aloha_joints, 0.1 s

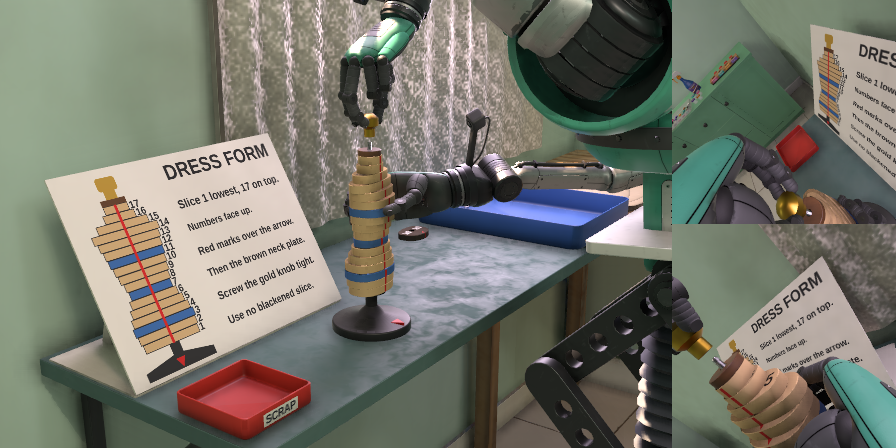R joints 20 34 -54 117 11 -15 106, 405 104 189, -2 99 -16, 100 2 0, 51, tips 15 14 124, 21 79 125, 4 80 125, -12 79 121, -27 78 109. L joints 137 16 -120 105 112 -102 153, 413 97 320, -3 0 -100, -12 -99 0, 19, tips 15 -30 124, 23 -63 125, 6 -65 125, -10 -43 56, -22 -42 51. Torso joints 280. Camera -295 1054 496, 60 -75 -27, -78 -62 -2
[2.386, 0.286, -2.102, 1.825, 1.956, -1.780, 2.678, 0.20, 0.015, -0.030, 0.124, 0.023, -0.063, 0.125, 0.006, -0.065, 0.125, -0.010, -0.043, 0.056, -0.022, -0.042, 0.051, 0.355, 0.596, -0.946, 2.034, 0.194, -0.253, 1.845, 0.53, 0.015, 0.014, 0.124, 0.021, 0.079, 0.125, 0.004, 0.080, 0.125, -0.012, 0.079, 0.121, -0.027, 0.078, 0.109, 0.280]

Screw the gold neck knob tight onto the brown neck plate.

[2.402, 0.274, -2.121, 1.831, 1.967, -1.758, 2.680, 0.04, 0.017, -0.049, 0.118, 0.022, -0.053, 0.122, 0.006, -0.056, 0.122, -0.010, -0.043, 0.056, -0.021, -0.042, 0.051, 0.356, 0.600, -0.945, 2.041, 0.197, -0.260, 1.847, 0.38, 0.014, 0.034, 0.120, 0.020, 0.068, 0.124, 0.004, 0.073, 0.124, -0.012, 0.077, 0.122, -0.027, 0.076, 0.109, 0.279]
